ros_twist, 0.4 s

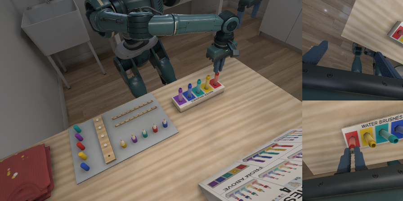R 508 51 128, 1 0 -100, -23 -97 0, 10. L 463 278 244, 0 0 -100, 0 -100 0, 110. Base. Camera 829 -492 640, -57 32 -75, 62 77 -14

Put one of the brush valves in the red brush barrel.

right_twist: {linear: {x: 0.000, y: 0.000, z: 0.002}, angular: {x: 0.01, y: 0.01, z: 0.00}}
right_gripper: {position: 0.024}
left_twist: {linear: {x: 0.000, y: 0.000, z: 0.000}, angular: {x: 0.00, y: 0.00, z: 0.00}}
left_gripper: {position: 0.110}
cmd_vel: {linear: {x: 0.000, y: 0.000}, angular: {z: 0.000}}
